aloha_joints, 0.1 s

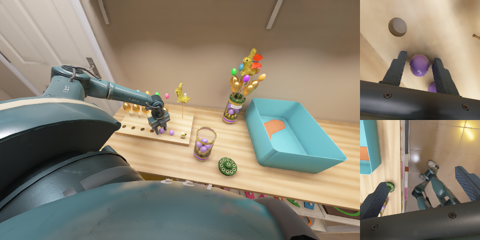R joints 154 57 -133 90 -60 105 -111, 409 -378 484, -1 0 -100, -70 -72 1, 110. L joints 78 71 -113 97 -100 57 -76, 389 413 44, 0 1 -100, 96 -27 0, 43. Torso joints 435. Base. Head 37 46. Camera 94 49 604, 56 42 -72, 60 -80 0
[1.366, 1.247, -1.973, 1.701, -1.747, 0.994, -1.325, 0.39, 2.684, 0.997, -2.313, 1.575, -1.042, 1.835, -1.939, 1.00, 0.435, 0.000, 0.000, 0.000, 0.647, 0.801]

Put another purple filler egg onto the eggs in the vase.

[1.366, 1.246, -1.972, 1.697, -1.741, 0.996, -1.326, 0.39, 2.683, 0.997, -2.313, 1.575, -1.042, 1.835, -1.939, 1.00, 0.435, 0.000, 0.000, 0.000, 0.646, 0.801]
